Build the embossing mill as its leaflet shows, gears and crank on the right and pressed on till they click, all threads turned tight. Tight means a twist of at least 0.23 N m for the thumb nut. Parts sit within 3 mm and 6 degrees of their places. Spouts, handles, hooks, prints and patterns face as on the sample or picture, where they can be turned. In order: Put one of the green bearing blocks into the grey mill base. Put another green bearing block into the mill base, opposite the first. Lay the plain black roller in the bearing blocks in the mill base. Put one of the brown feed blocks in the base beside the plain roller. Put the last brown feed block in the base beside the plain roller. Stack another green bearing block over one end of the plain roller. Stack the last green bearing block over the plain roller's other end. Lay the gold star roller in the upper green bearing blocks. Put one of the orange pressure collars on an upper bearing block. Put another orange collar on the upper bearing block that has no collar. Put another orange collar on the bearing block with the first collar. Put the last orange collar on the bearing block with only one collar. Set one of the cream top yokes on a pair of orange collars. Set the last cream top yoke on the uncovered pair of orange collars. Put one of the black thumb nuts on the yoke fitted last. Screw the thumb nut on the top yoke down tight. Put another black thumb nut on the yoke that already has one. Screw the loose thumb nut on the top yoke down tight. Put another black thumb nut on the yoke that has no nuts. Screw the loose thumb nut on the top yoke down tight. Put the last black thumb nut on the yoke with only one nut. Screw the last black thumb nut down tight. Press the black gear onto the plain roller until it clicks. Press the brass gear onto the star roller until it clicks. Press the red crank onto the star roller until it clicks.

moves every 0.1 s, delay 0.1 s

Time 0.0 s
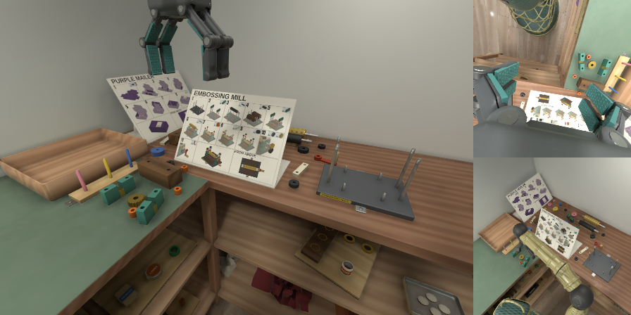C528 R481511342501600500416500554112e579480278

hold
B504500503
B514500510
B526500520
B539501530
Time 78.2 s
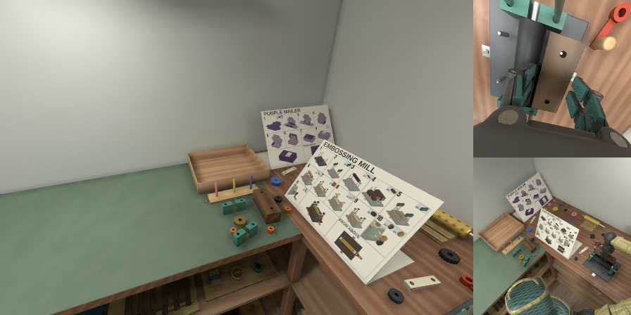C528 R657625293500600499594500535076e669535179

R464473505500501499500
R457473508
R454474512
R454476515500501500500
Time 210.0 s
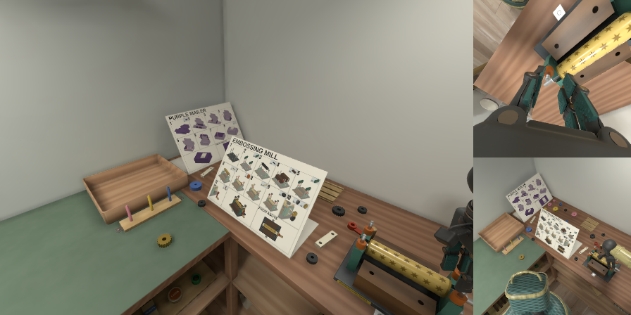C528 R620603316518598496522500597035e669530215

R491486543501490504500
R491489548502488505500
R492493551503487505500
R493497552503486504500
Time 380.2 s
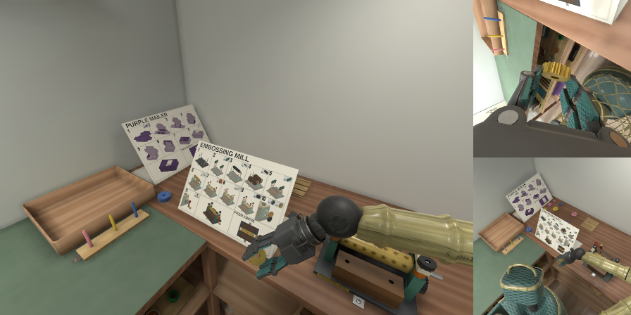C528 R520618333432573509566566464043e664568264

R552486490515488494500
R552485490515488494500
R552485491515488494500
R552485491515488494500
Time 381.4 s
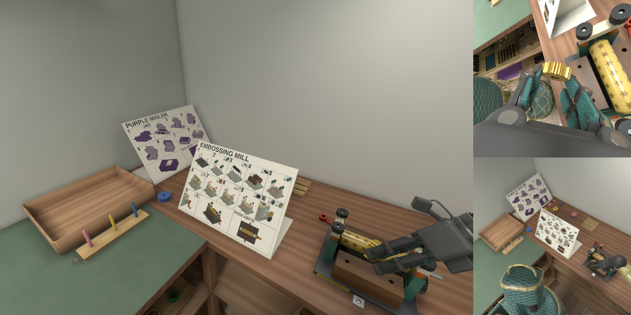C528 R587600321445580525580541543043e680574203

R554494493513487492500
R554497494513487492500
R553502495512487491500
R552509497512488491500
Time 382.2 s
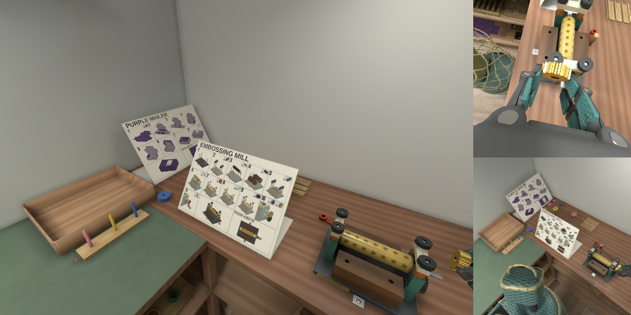C528 R628605317453581534563504578043e679580181

R518541508505495495500
R509535508503497497500
R502528508502498498500
R498518506
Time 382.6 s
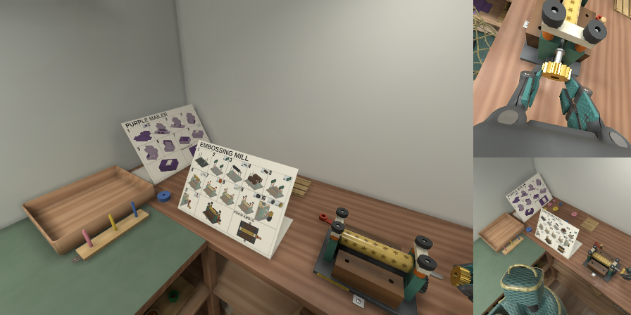C528 R637622320456582537555493583043e678585180

R497509504
R498503502
hold
hold
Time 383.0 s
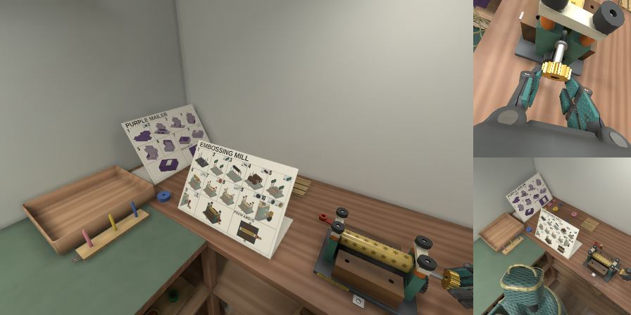C528 R637627322456582537555491583043e679586181

hold
hold
hold
R498498500
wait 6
R499499500
R497498499499501500500
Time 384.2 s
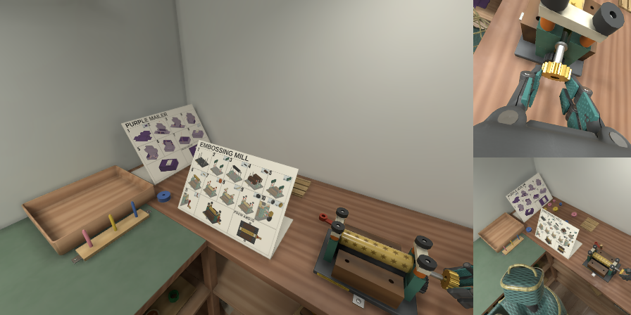C528 R637627322456582537555491583043e679586181

R496498500
R495499502
R494499503
R494499503
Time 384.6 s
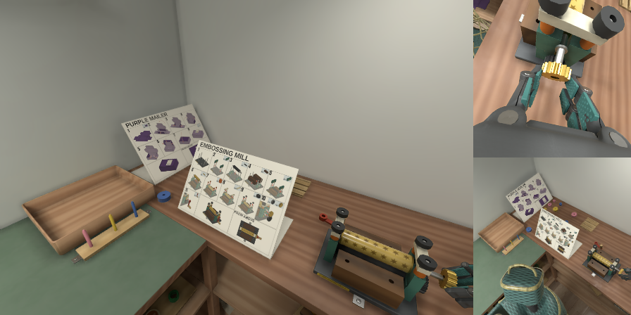C528 R635627322457582537555492583043e679586182

R495499503
R495499503
R494499504
R494499504
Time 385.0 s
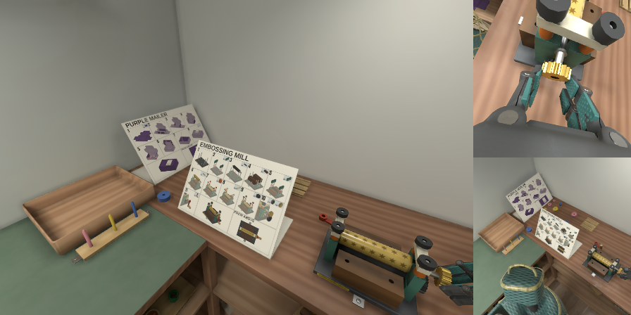C528 R633627323457582537555492583043e679586184

R494499503
R495499503e500505505
R495499503e500505505
R495499503e500502505
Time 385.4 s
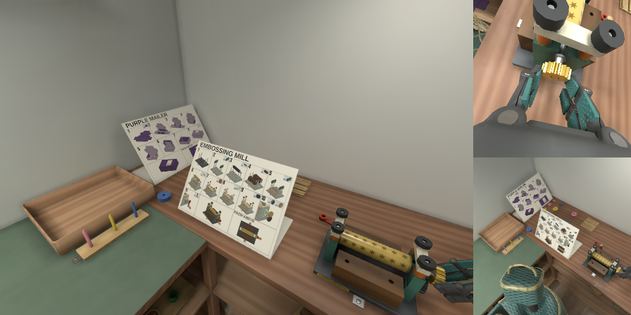C528 R631627325457582537555492583043e679587186

R494499503e500499505
R494499503
R495499503
R495499503
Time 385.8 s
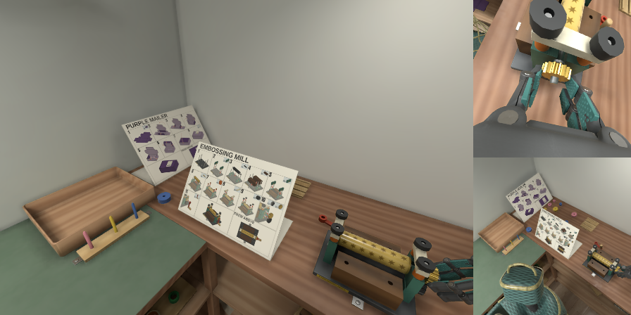C528 R629629326457582537555492583043e679589188

R494499503
R495499503
hold
hold
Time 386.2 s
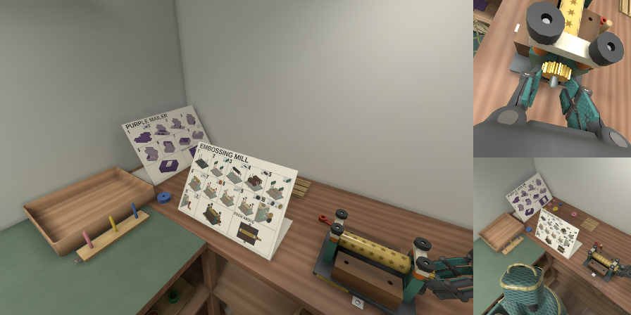C528 R627629327457582537555492583043e679589189

R499499500
hold
hold
R499499500500500500515
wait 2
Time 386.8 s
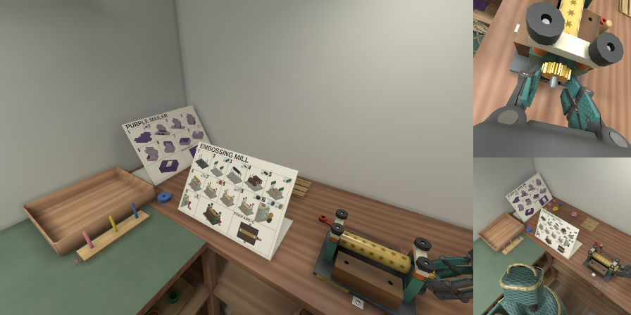C528 R627628327457582537556492583055e680589189

hold
R502500499
R505500497
R508496495
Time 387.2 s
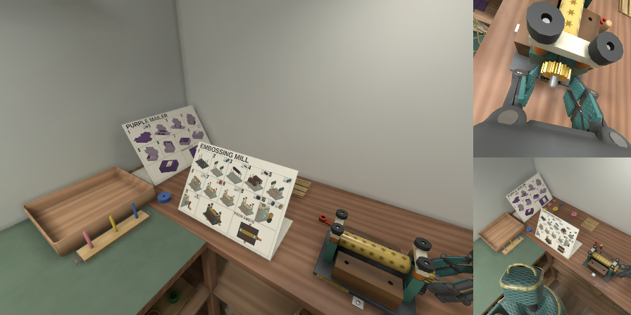C528 R628628327457582537555492583058e680589189

R512490493
R513480496500500500493
R511469501
R505461510
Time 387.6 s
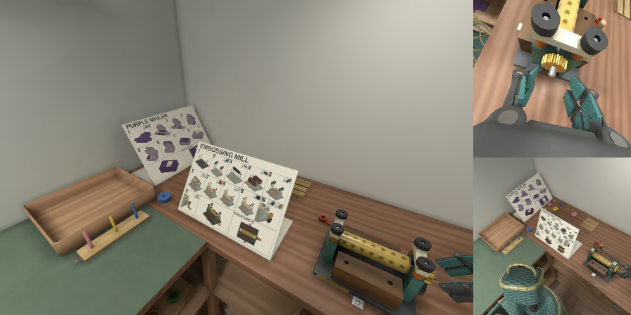C528 R634620325457582537556492583051e679586186

R497458519
R490459528e503491535
R485463535
R481472540498500500500
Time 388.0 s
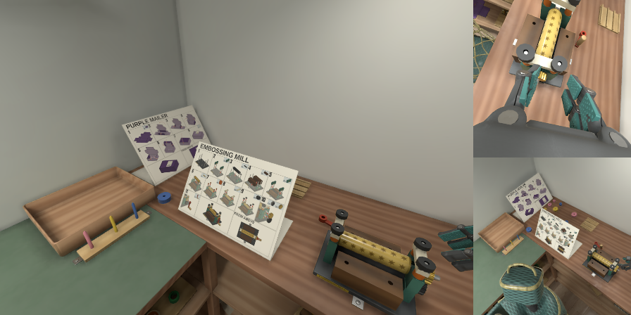C528 R632605334457582537556492583051e680582195

R478478544495500500500
R475486545490500500500
R474492546485500500500
R474498546482500498500e481484580
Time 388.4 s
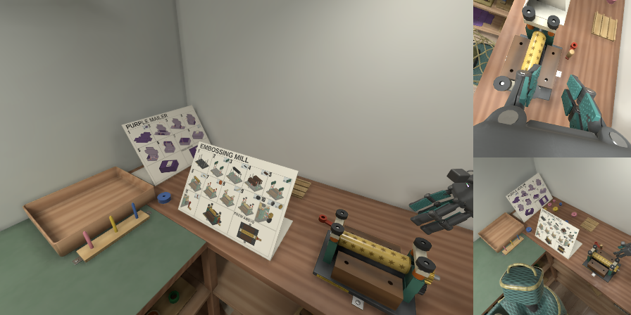C528 R621597355456587524555505583051e677574228

R473502546480500496500
R473505545480500493500
R472508544481501490500
R472510543482501487500e455465571
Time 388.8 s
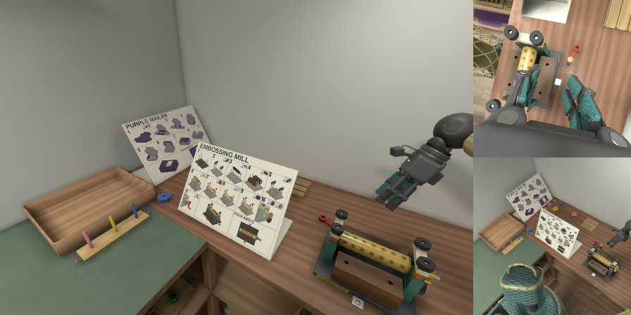C528 R612598372462593500556523580051e668568254

R474511541483501485500e449463568
R476510538484501483500e445474565
R476512535486501481500
R476514534487500480500
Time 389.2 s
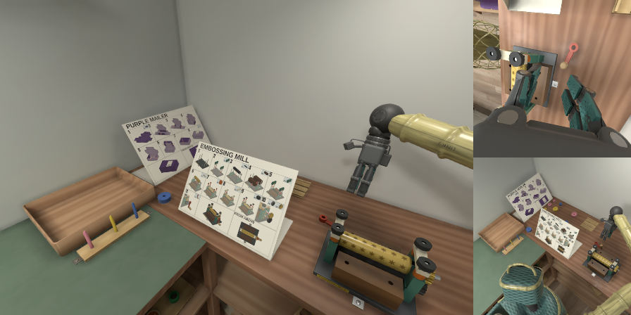C528 R601602389483596476563529572051e647556284

R476518529488500478500e434484552
R477522523489500477500e433484546
R484527513490499476500e439486536
R491534505490498475500e443490529
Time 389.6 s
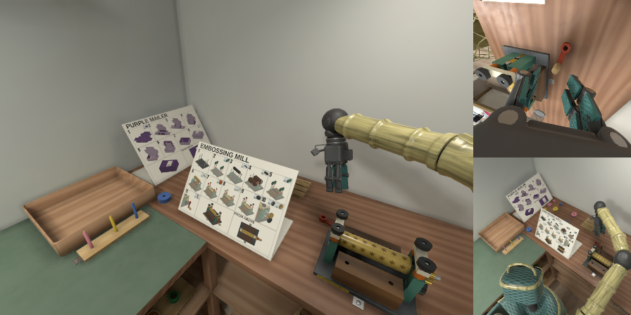C528 R590612401516589457572519567051e614549310

R497539500491498475500e447493523
R499540498493498477500e451498521
R501535498495498482500e465506515
R502529498497498488500
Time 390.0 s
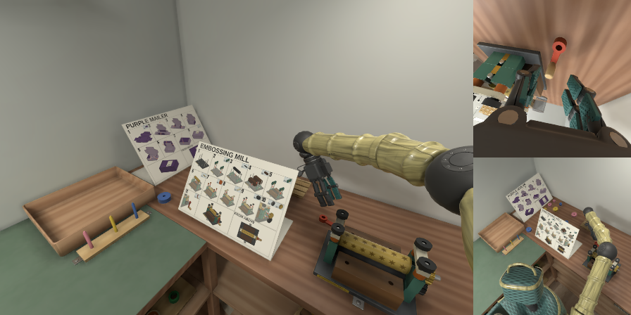C528 R589626401542575449574504567051e597547318

R503521498
R502511499500500498500
R500504499
R499502500
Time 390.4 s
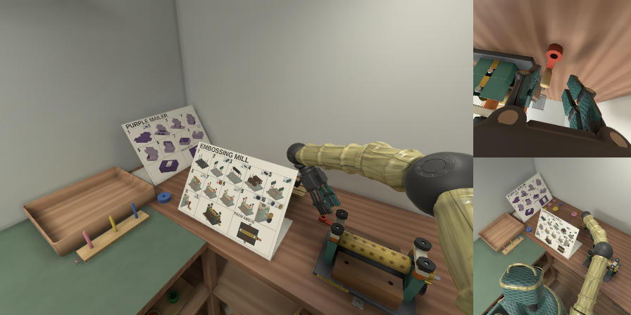C528 R590634401548570448574500567051e591552321

hold
hold
hold
hold
R500500499
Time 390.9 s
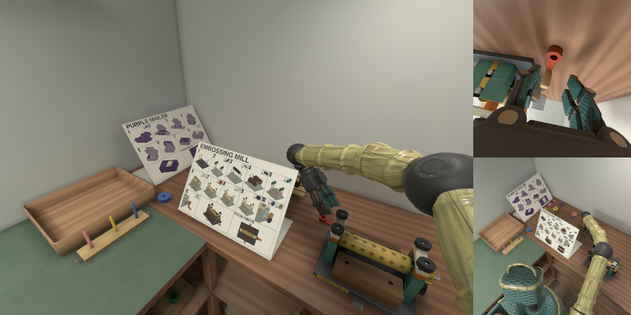C528 R590634401548571448574500567051e591552322

hold
hold
R500500500
hold
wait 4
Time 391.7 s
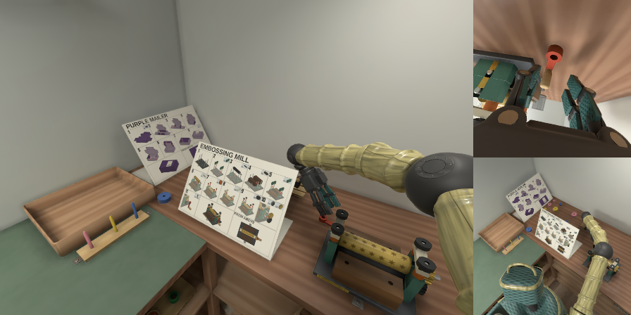C528 R590634400548571448574500567051e591552321

R498504497
R496510495
R496517495
R498520497
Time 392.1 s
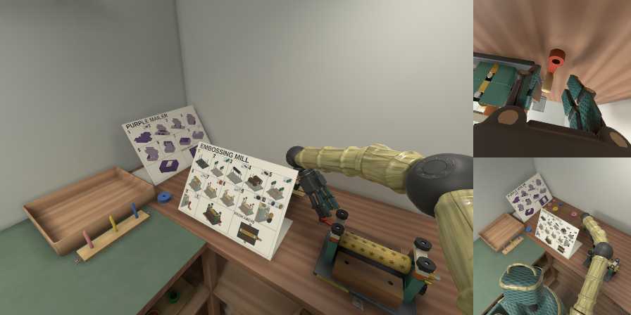C528 R589638399548571448574500567051e592553322

R499517499
R500510500
R500505500
hold
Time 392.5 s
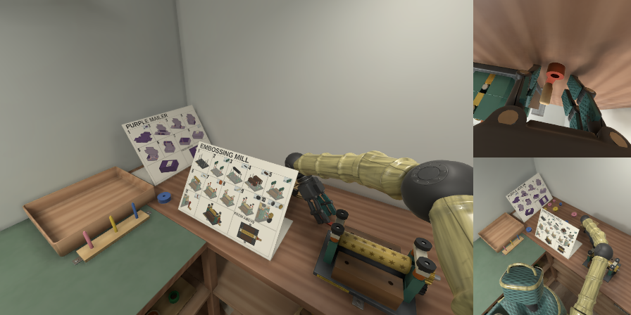C528 R589643399548570448574500567051e592556322

hold
R499499499500500500460
R499499499500500500460
R500500500500500500460
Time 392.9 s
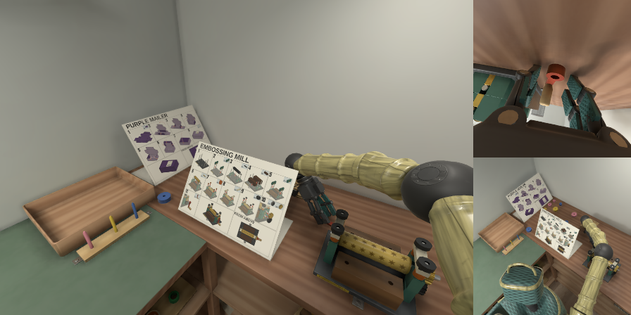C528 R589643399548571448574500567048e592556322

R500500500500500500460
R500500500
hold
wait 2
R500496500
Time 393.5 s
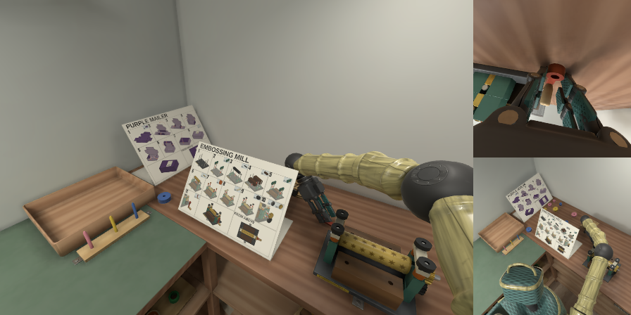C528 R589643399548571448574500567028e592556322

R501490499500500501500
R505480495503499503500
R512472491506499506500
R521466484510499510500
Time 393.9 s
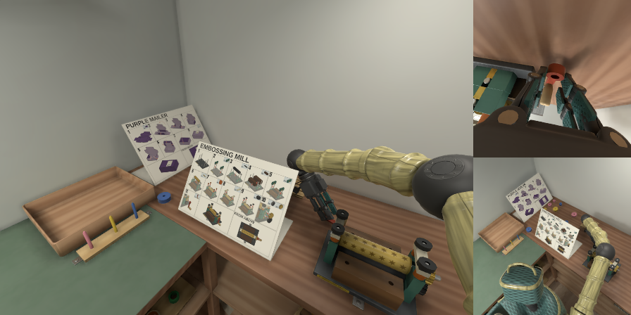C528 R591636397546575452573500569028e598549318

R528467478513499514500
R532472475514498516500e561458448
R533477473515498517500e562466442
R532482472515498517500e563478438
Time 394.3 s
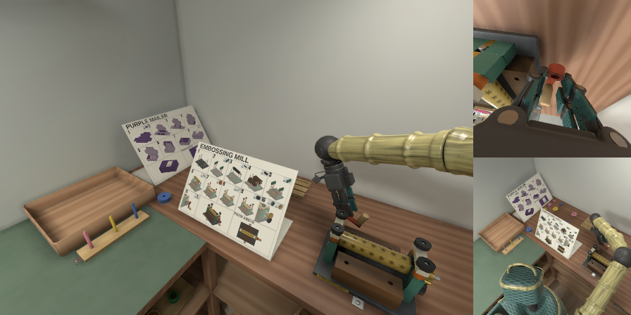C528 R602625388532589467571501571028e617535303

R533484471515497517500e564490435
R535486470514497516500
R534488469514498516500
R533490469514498516500
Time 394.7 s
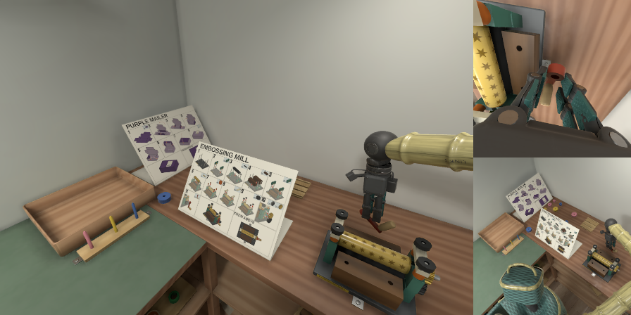C528 R617618374507599492567501574028e649530268

R533491467513497516500
R533492466513497516500
R532493464513497516500
R531494463513497516500
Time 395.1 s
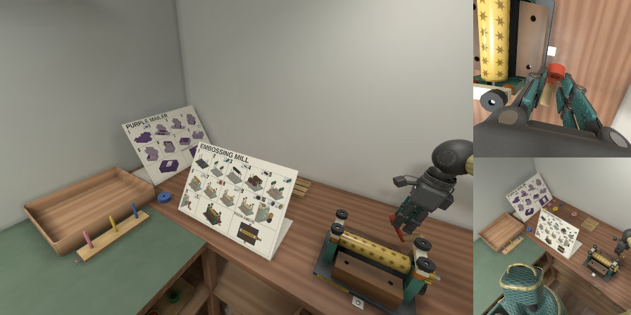C528 R631615359483598512563501577028e668539237

R529497459512497516500
R526500456512497516500
R518506453513497517500
R509511452513496517500
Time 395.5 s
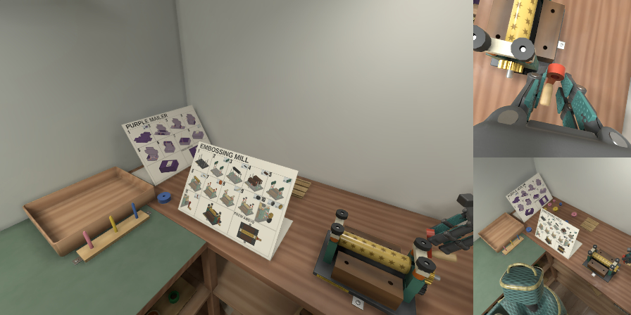C528 R641614343463589527560501580028e676550213

R499518456511496515500
R491524462509497513500
R487525471506498510500
R487523480504499506500
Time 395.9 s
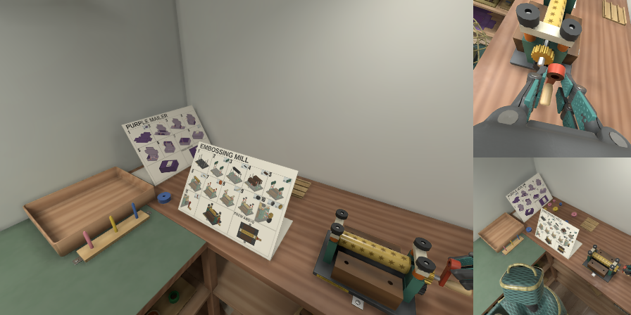C528 R640624324444573539556500583028e678569183

R490518490502499503500
R494511496
R497505499
R498501500
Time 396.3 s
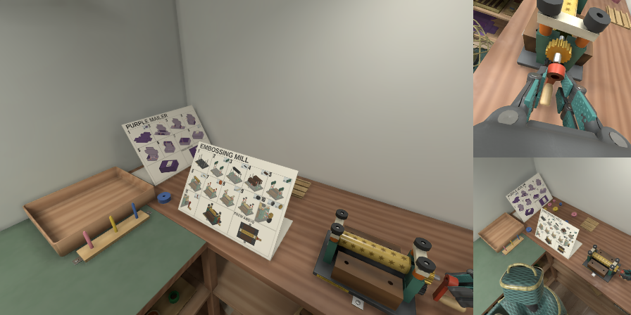C528 R637629321441571539556500583028e678572179

hold
hold
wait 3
R499500501
hold
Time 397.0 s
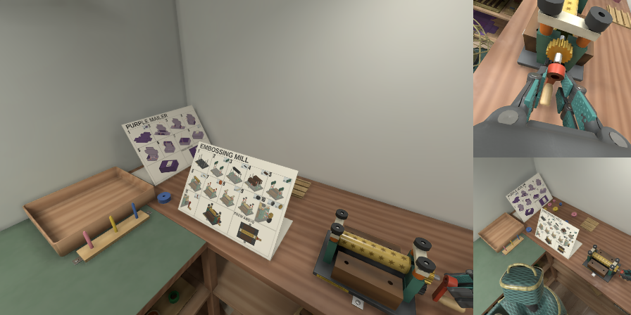C528 R637629321441571539556500583028e678572180

hold
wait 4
R498499500502500499500
R497500500505500496500
R496501501505501495500
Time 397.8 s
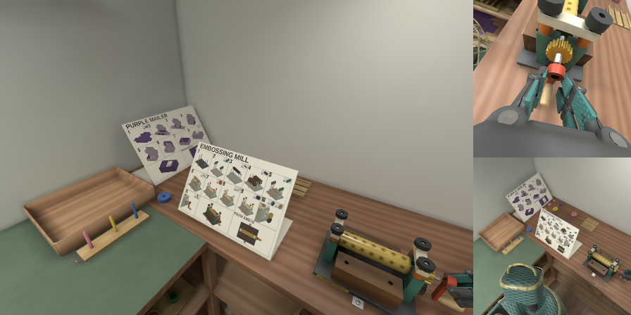C528 R636629321442571541555497583028e678572179

R495500502
R495499503
R495500504
R495500504
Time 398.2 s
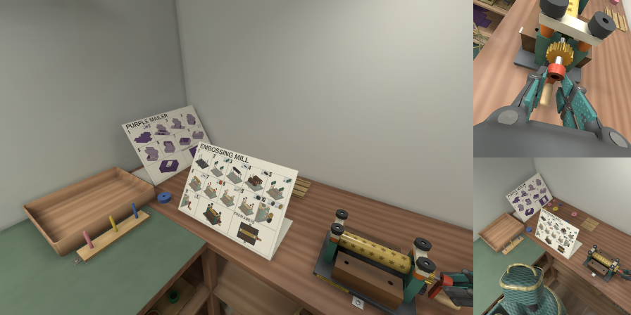C528 R635630322445571544556493582028e678572178

R495500503
R495499503
R494499504
R494500504
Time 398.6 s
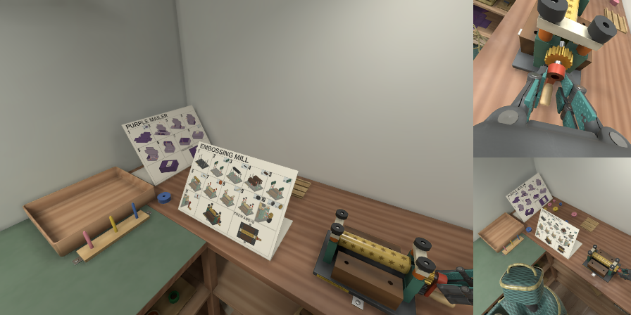C528 R633630324445571544556493583028e678571180

R495500503
R495499503
R495500503
R495500503
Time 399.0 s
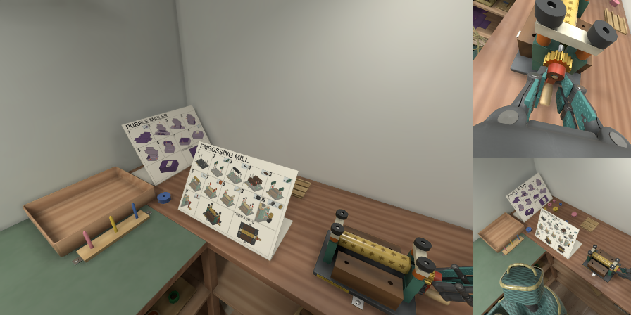C528 R631630325445571544556493583028e678571182

hold
hold
R498500501496500502500e500504504
R500500499493500504500
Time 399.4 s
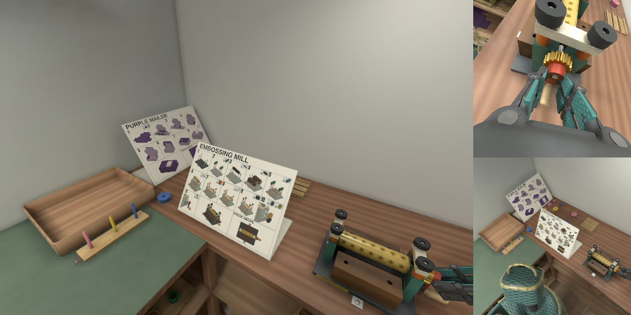C528 R631628325444571542556495583028e678570183

R500500500494500503500
hold
R499500500499501500500
R500500499
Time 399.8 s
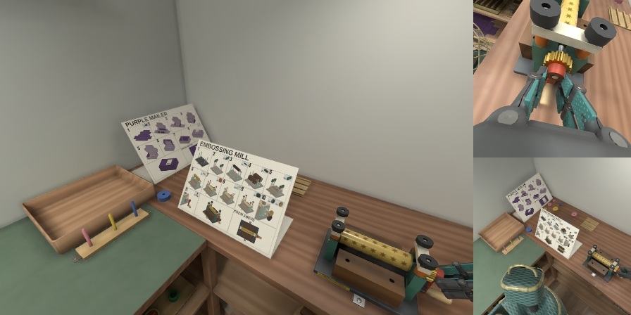C528 R631627325441571539556501583028e679569184

hold
R500500500499500499514
hold
R499499501
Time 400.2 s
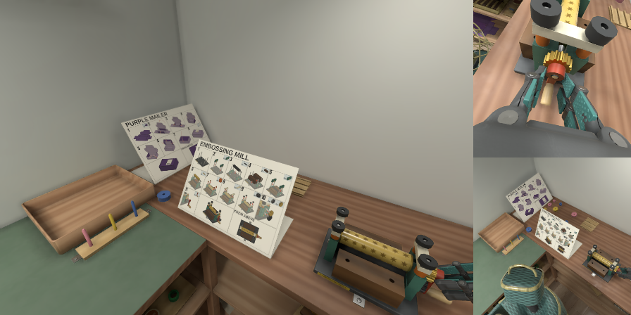C528 R631627325441572538556501583041e678569184

hold
hold
R502500498
R505499496
